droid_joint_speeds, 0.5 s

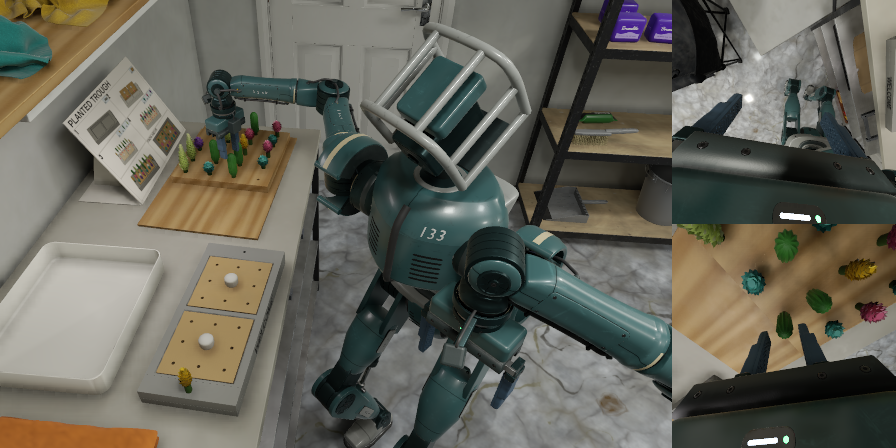R joints 87 133 -83 88 -88 94 -147, 50 -696 127, -1 0 -100, -98 -21 1, 40. L joints 138 59 -95 111 -52 114 -120, 319 260 352, 0 0 -100, 0 -100 0, 110. Torso joints 363. Base. Camera 727 416 960, -54 -53 -66, -71 70 2

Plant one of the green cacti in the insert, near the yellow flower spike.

[0.11, 0.02, -0.24, 0.02, -0.06, -0.17, 0.00, 0.64, 0.00, 0.00, 0.00, 0.00, 0.00, 0.00, 0.00, 0.00, -0.001, 0.000, 0.000, 0.000]
